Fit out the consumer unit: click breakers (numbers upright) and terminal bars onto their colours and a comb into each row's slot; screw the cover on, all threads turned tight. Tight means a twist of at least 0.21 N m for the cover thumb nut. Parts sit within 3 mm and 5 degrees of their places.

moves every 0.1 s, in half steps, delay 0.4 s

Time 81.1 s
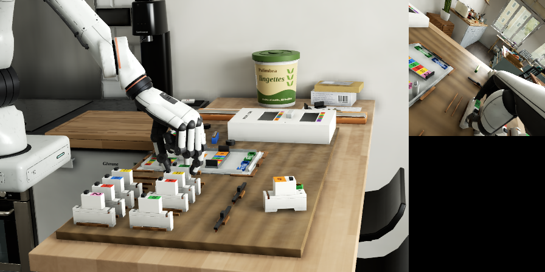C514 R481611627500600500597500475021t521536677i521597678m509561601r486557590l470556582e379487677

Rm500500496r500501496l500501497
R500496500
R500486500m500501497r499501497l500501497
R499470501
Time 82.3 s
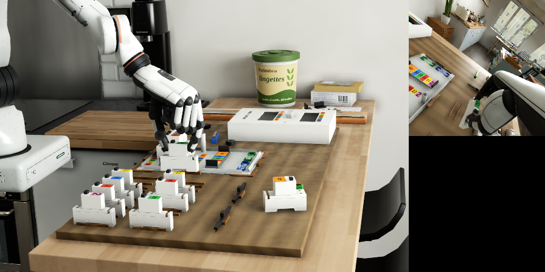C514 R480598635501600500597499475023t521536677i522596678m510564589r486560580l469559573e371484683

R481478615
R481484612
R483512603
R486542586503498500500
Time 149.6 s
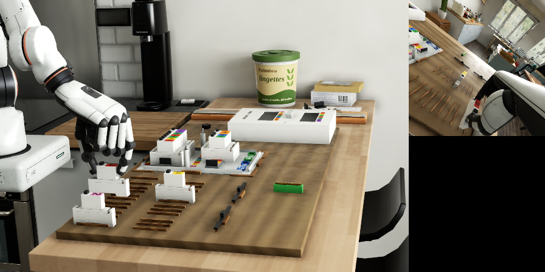C514 R445600602501600500597499475023t521536677i521596678m509564590r486560580l469559572e364484680

R567482594
R569482597
R568482595
R568482595
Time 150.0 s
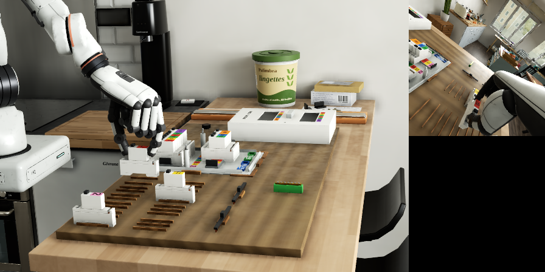C514 R461597623500600499597500475023t521536677i521596678m509564590r486560580l469559572e361483688

R568482595
R568482595
R568484595
R565490592
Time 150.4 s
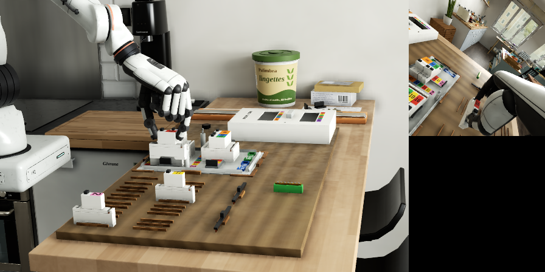C514 R478593646500600499597500475023t521536677i521596678m509564590r486560580l469559572e362483690

R560518586
R548548570
R528560539
R511556515
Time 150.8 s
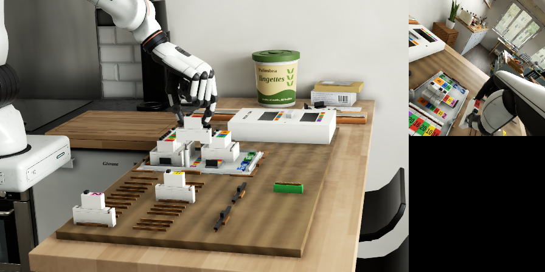C514 R491590664500600499597500475023t521536677i521596678m509564590r486560580l469559572e367483690

R499532501503500497500
R494510497
hold
Rt501523494m500500499r500501499
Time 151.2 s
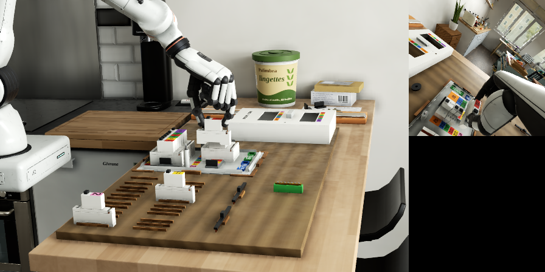C514 R503600679499600499597500475023t522536677i521596678m509564590r486560580l469559572e380486690

hold
hold
R497498497
hold
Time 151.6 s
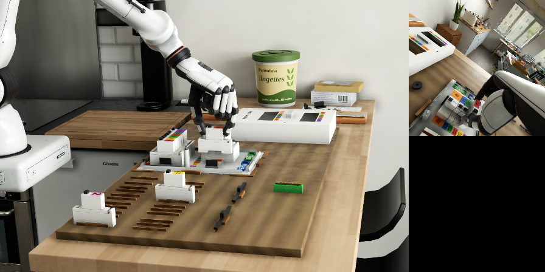C514 R502603679500600500597500475023t521536677i521596678m509564590r486560580l469559572e380486690

hold
hold
R500510503500500497500
R501524504
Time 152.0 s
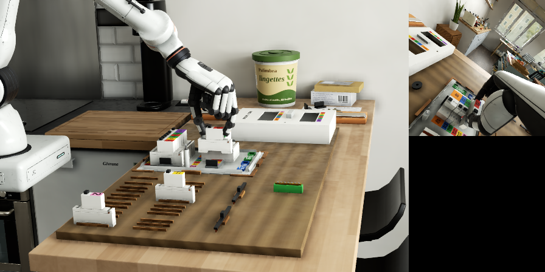C514 R502603679500600500597500475023t521536677i521596678m509564589r486561579l469559572e380486690

R498534504
R499534501
R497532500
R497528500
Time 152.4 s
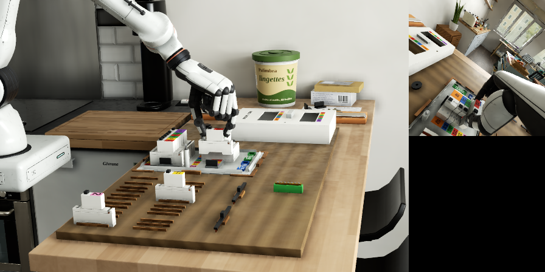C514 R503604680501600500597499475023t521536677i521596678m509564589r486561579l469559572e381486690

R496538498
R494546497
R494542497
hold
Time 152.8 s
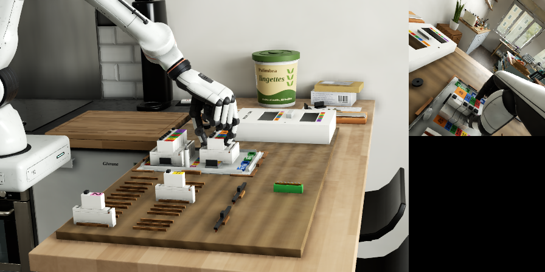C514 R503610680502600500597498475023t520536676i521595678m509564589r486561579l469559572e385487690

hold
R493524495
R495510494
R495498494
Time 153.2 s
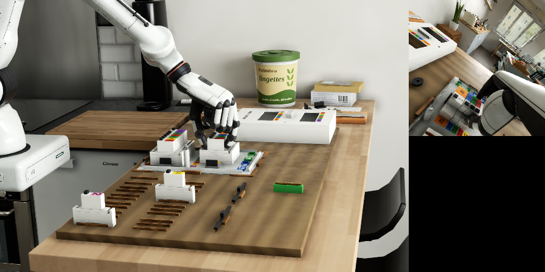C514 R503612680503600500597498475023t520535676i521595677m509564589r486561579l469559572e386488690

R494490497
R496490498
hold
hold
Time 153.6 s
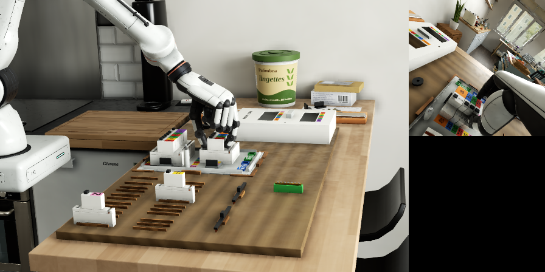C514 R503611680502600500597498475023t520535676i521595678m509564589r486561579l469559572e386488690

Rt501512498i502488498
Rt499500500i500499500
Rt500499500i500501500
Rt500498500i500501500
Rt500498500i500501500
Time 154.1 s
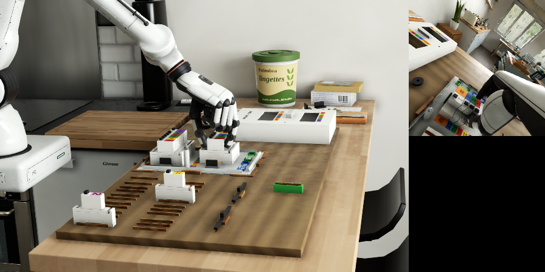C514 R503611680502600500597498475023t521536676i521596678m509564589r486561579l469559572e385488690

Rt500498500i500502500
Rt500498499i500503499
Ri500502499
Rt500499500i500501500m500498507r500498506l501498505
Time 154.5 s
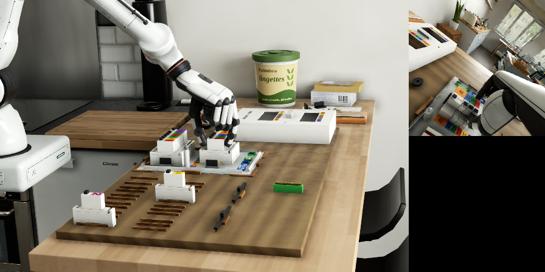C514 R503610680502600500597498475027t520533677i521598678m509564589r486561579l469559572e384487690

Rt501500500m500499508r500498505l500498504
R496486493t501497500i500503500m500499508r500497510l501497508
R494464484t501497500m500500509r500499506
R485458460i500503500m500500503r500500505l500500504
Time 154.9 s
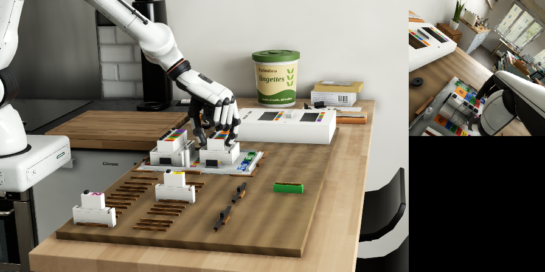C514 R503610680502600500597499475030t520531676i521601678m509564589r486561579l469559572e384487690

R470474422m500499505r500500503l500500502
R461492398m500500503r500500503l501500503
R460496391l501500502
R458496389499500501500m500501503r500499502l501500502
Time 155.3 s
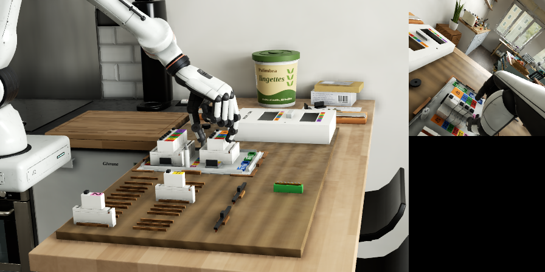C514 R502606678502600500597498475033t521529676i521604678m509562601r486558589l470556581e382487690

R458496389
R460496393
R458496392499500501500
R460496393
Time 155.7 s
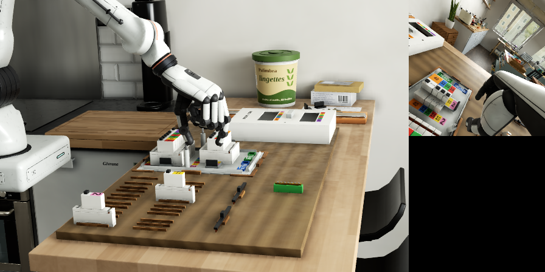C514 R494603656502600501597498475034t521528676i521605678m509562604r486558593l470556584e377485686

R461498395
R465498408
R472498431
R482498457
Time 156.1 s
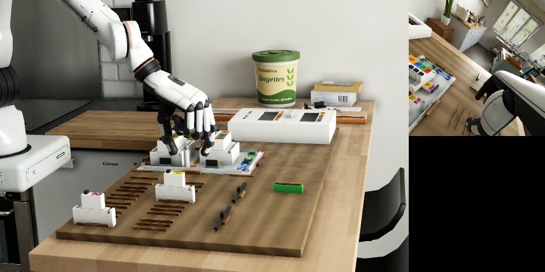C514 R485602632502600501597499475034t521528676i521605678m509562606r486557594l470556584e376486681

hold
R499498499
R499498501499500501500
R499498501
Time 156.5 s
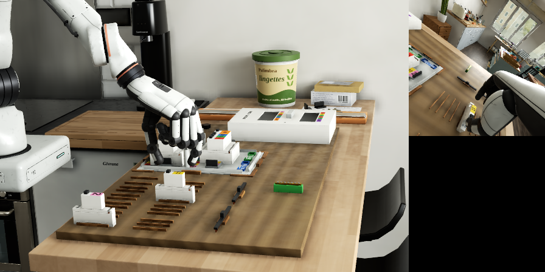C514 R479602614502600501597499475034t521528676i521605678m509562606r486557594l470556584e377487675

hold
R499510501
R497528503
R497540503
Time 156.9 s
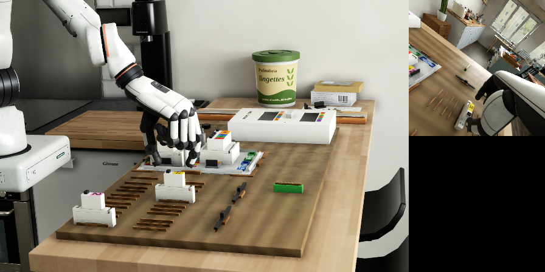C514 R478602613501600500597499475034t521528676i521605678m509562606r486557594l470556584e377487674

R497540503
R496528501
hold
hold
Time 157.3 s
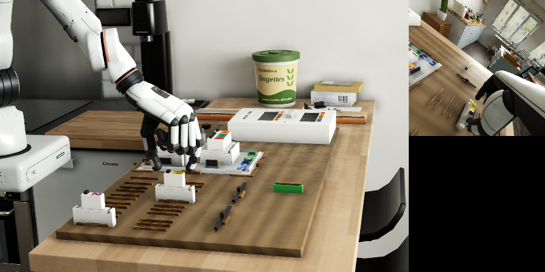C514 R478606613501600500597499475034t521528676i521605678m509562606r486557594l470556584e378487674

hold
Rt500504500i500495500
hold
Rt500504500i500495500
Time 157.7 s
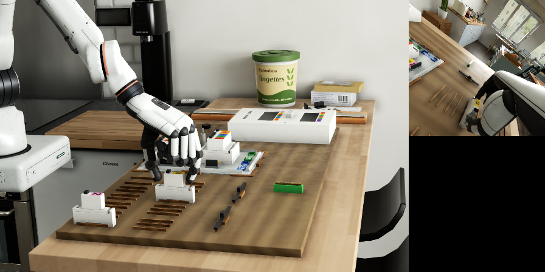C514 R478611613501600500597499475034t521528676i521605678m509562606r486557594l470556584e380489672

Rt500503500i500495500
Rt500503500i500495500
Ri500498500
R499500501t500503501i500501500
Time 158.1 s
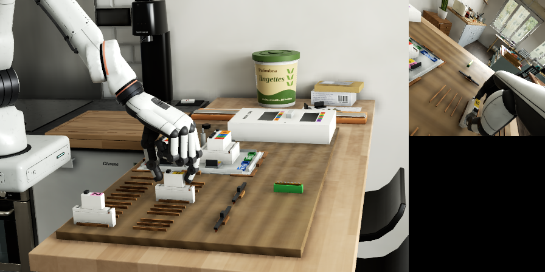C514 R478611613501600500597499475028t522532676i522601678m509562606r486557594l470556584e380488672

Rt500503500i500494499m500500499
Rt501511498i502485497m500500496r500501496l500500497
Rt502519495i503477494m500499495r500500496l501500496
Rt502521494i503478493m500500495r500500496
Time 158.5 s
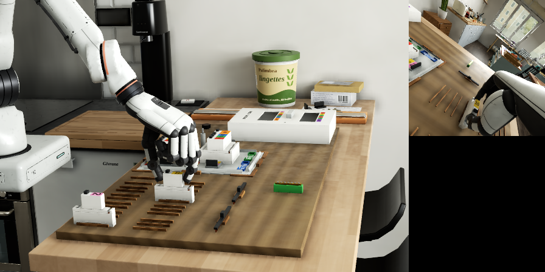C514 R478611613501600500597499475025t522534677i522599678m509562606r486557594l470556584e380488672

Rt502523494i503477494m500500495r500500496l501501496
Rt501523494m500500496r500500496
Rm500500496r500501496l501501497
Rm500500496r500501496l500501497
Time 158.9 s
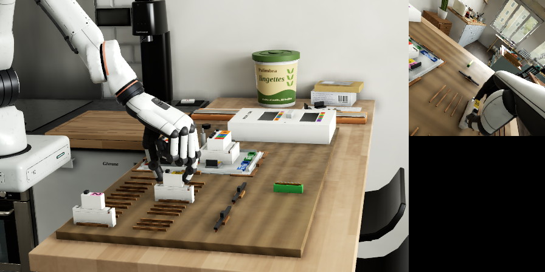C514 R478611613501600500597499475022t522535677i522595678m509562602r486557590l470556581e380489672

hold
Rt502523494m500500496r499501496l500501497
R500498503m500500496l500501497
hold
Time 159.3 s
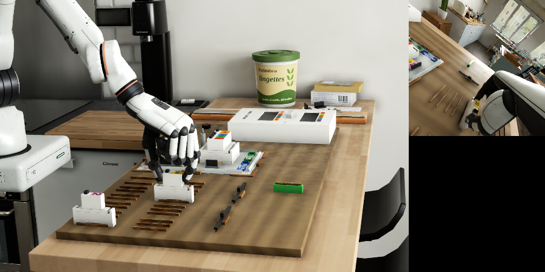C514 R478611613501600500597499475022t521535676i522595678m509562595r486558585l470557577e380488672

Rm500501497r500502498l500501498
hold
hold
R499486501m500501500r499502499
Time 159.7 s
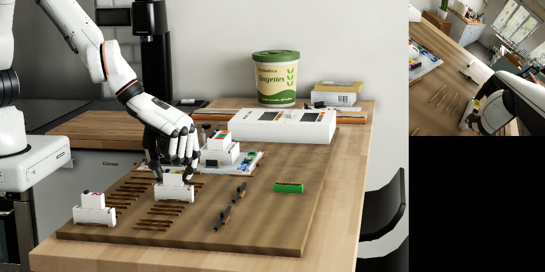C514 R478611613501600500597499475022t521535676i522595678m509562591r486558581l469558574e380488672

R499470501
R501452507
R506444519
R519452553
R530472589
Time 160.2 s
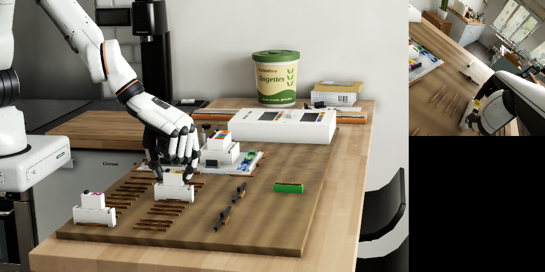C514 R478610614501600500597499475023t521535676i522595678m509563589r486560580l469559572e380488672

R536486608
R539488608
R539488608
R539488608
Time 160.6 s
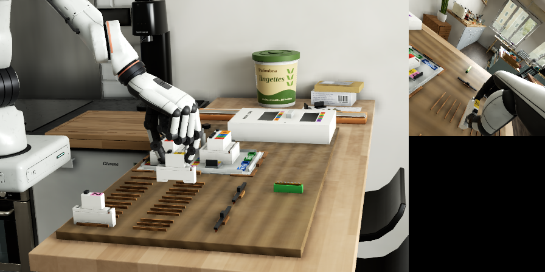C514 R480600619501600500597499475023t521535676i522595678m509564589r485561579l469559572e376486678

R539488608501500499500t503523494
R539490608
R538496606
R534506596
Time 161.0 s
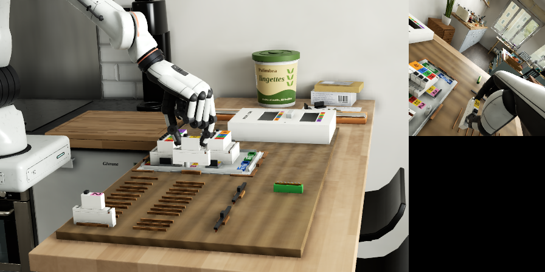C514 R489598643500600500597500475023t521535676i522595678m509564589r485561579l469559572e373485684

R521524565
R509538530
R500528508
hold
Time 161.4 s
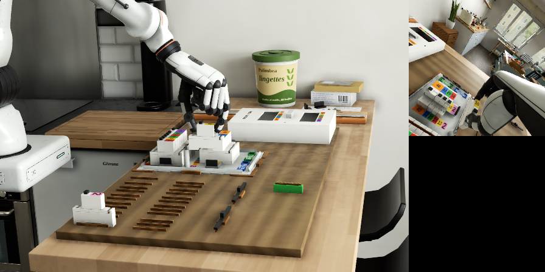C514 R498596666500600499597499475023t522535676i522595678m509564589r485561579l469559572e375485688

R496498498
hold
hold
hold
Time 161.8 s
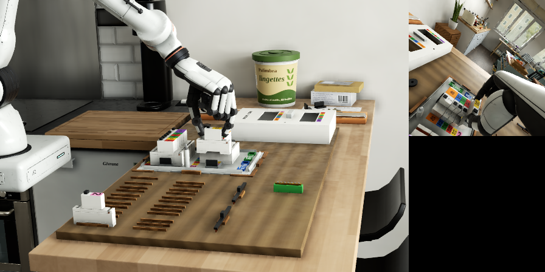C514 R501603675500600500597500475023t522535676i522595678m509564589r485561579l469559572e380486689

hold
R497498497
hold
R499498499
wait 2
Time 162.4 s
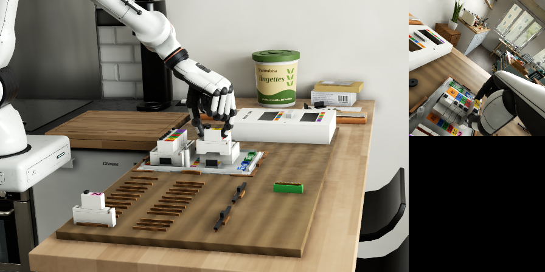C514 R501603675501600500597499475023t522535676i522595678m509564589r485561579l469559572e380486689

R500510500
R501524501501502499500
R500532503
R499532501
R497530500500500500500
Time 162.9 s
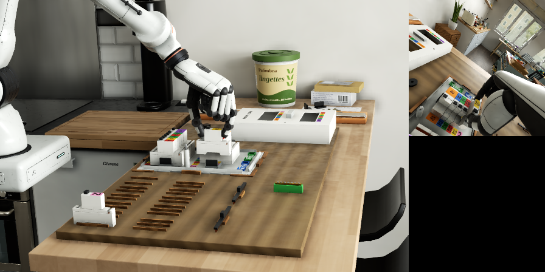C514 R501603675501600500597499475023t522535676i522595678m509564589r485561579l469559572e380486689

R497528500
R496536498
R496544498t502522495
R496538498
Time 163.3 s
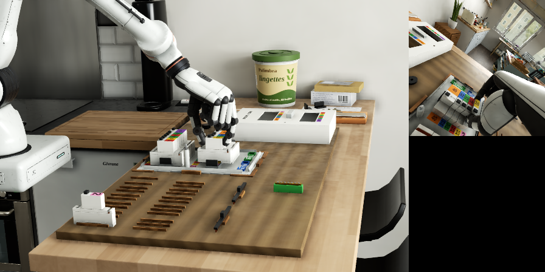C514 R502609675501600501597499474023t522535676i522595678m509564589r485561579l469559572e384487689

R494534500
hold
hold
R494522497
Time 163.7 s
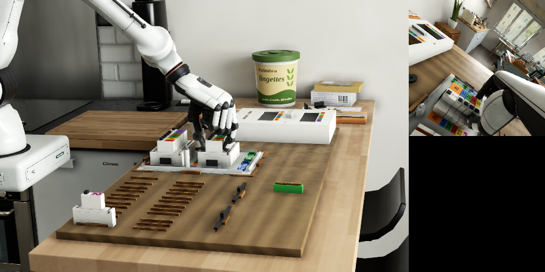C514 R502612676502600501597498474024t521534676i522594678m509564589r485561579l469559572e386488689

R494508497
R494498497
R496490498
R497490500
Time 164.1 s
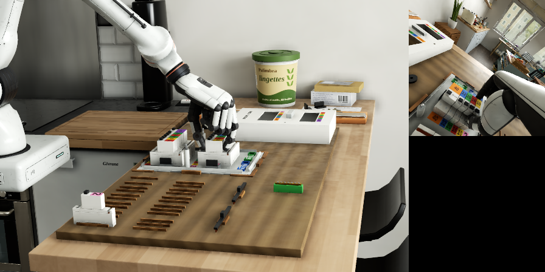C514 R502612676502600501597499474024t520534676i522594678m509564589r485561579l469559572e386488689

R497490500
hold
hold
R497492500t501511498i501488497
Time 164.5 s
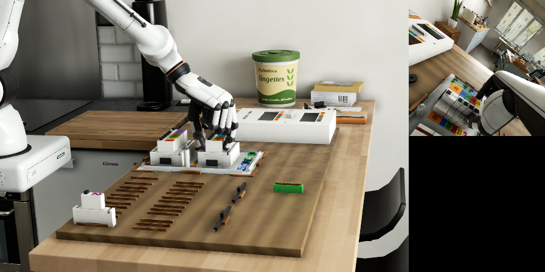C514 R502611676501600501597499474024t521535676i522595678m509564589r485561579l469559572e385488689

Rt499500500i500499500
Rt500499500i500501500
Rt500499500i500502500
Rt500499500i500502500
Rt500498500i500502500
Rt500497500i500502500
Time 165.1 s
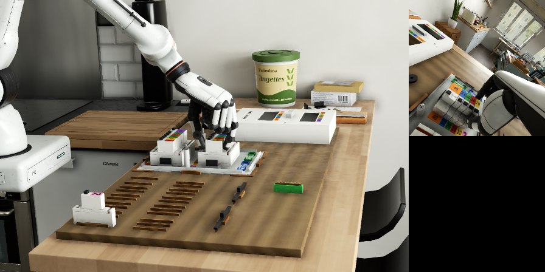C514 R502611676501600501597499474026t521533677i522596679m509564589r485561579l469559572e385487689

Ri500503500m500499502r500499501l500499501
Rt501500500m500499508r500497504l501498505
Rt500501500m500499508r501495506l500498504
R496482496t500498500i499504500m499500509r501498509l501498508
R493452493m499500508r500499506l501499505
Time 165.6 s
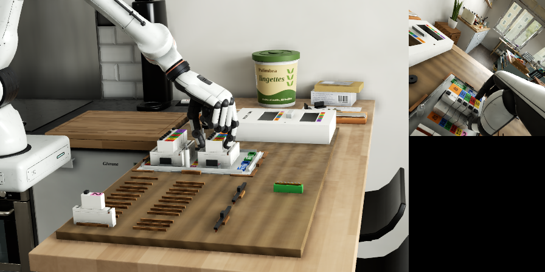C514 R502610676501600501597499474030t521531677i522599679m509564589r485561579l469559572e384487689

R479444471m500500503r500499504l501500504
R453462434i500500499m500500503r500500503l500500502
R435484408m500500503r500500503l500500502
R431494401m500500503r500500503l500500502
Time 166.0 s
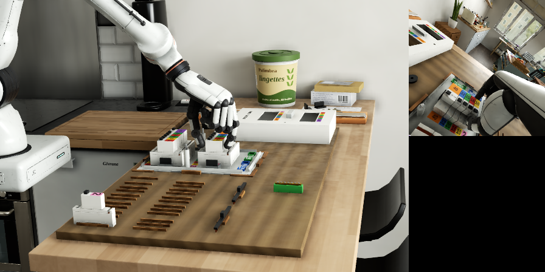C514 R502609675501600501597499474031t521530677i522602679m509563598r486557586l469557577e383487689

R431500401m500500502r500500502l501500502
R428502398
R428502398l501499501
R430502399497500503500
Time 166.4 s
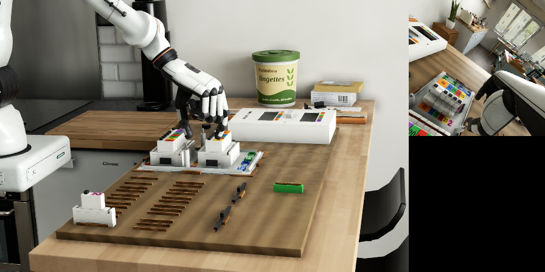C514 R493601663501600501597499474034t521528677i521604678m509562603r486557591l469556582e373484688

R430502399
R432502402
R431504401
R429504402500498503500
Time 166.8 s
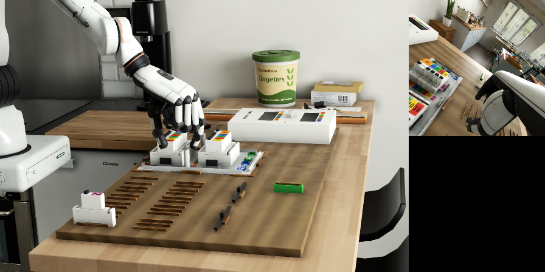C514 R478601641502600501597498474034t521528677i521605678m509562605r486557593l470556584e367484687

R429502402
R431502401
R432504402497500503500
R434504404
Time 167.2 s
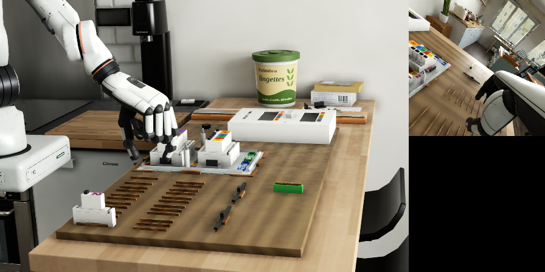C514 R463601619502600501597498474034t521528677i521605678m509562605r486557593l470555584e366484684

R440502417
R453500434
R471500459
hold
